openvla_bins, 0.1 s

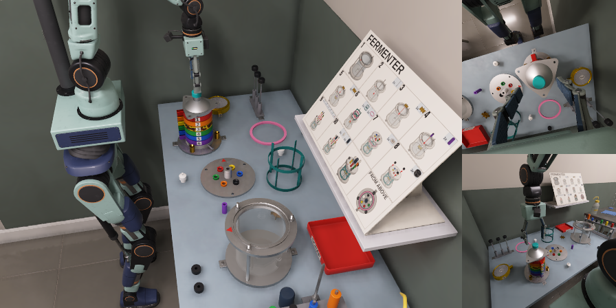R -127 -260 1470, 0 75 66, -19 -65 73, 86. Base. Camera 1065, 0 -75 -67

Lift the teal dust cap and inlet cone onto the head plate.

128 132 131 128 128 128 130 128 128 128
